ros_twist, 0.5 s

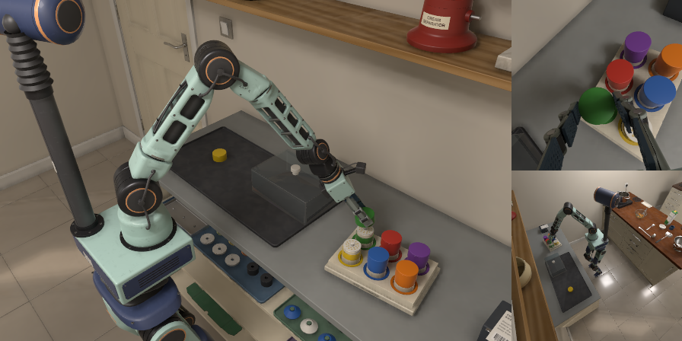R 562 -299 964, 45 -32 -83, -58 -81 0, 57. Base. Camera -310 -869 1865, 52 62 -59, 75 -66 -5

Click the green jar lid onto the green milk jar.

twist: {linear: {x: -0.002, y: -0.002, z: -0.059}, angular: {x: -0.01, y: -0.01, z: 0.00}}
gripper: {position: 0.047}
cmd_vel: {linear: {x: 0.000, y: 0.000}, angular: {z: 0.000}}
